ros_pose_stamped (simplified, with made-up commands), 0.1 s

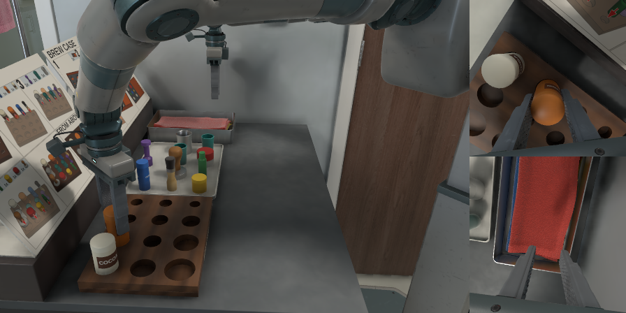R 732 103 143, 0 0 -100, 75 -66 0, 39. L 340 659 77, 0 0 -100, 100 7 0, 44. Base. Camera -319 894 571, 68 -57 -46, -64 -77 1
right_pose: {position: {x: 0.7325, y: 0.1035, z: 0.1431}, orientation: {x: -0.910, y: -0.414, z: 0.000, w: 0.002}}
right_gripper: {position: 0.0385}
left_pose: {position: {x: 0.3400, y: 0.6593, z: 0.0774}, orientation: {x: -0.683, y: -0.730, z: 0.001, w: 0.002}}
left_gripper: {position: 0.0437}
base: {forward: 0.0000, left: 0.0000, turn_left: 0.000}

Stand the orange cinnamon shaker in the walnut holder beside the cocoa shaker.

right_pose: {position: {x: 0.7327, y: 0.1034, z: 0.1429}, orientation: {x: -0.910, y: -0.414, z: 0.000, w: 0.002}}
left_pose: {position: {x: 0.3404, y: 0.6589, z: 0.0715}, orientation: {x: -0.683, y: -0.730, z: 0.000, w: 0.002}}
left_gripper: {position: 0.0388}
base: {forward: 0.0002, left: 0.0000, turn_left: 0.000}
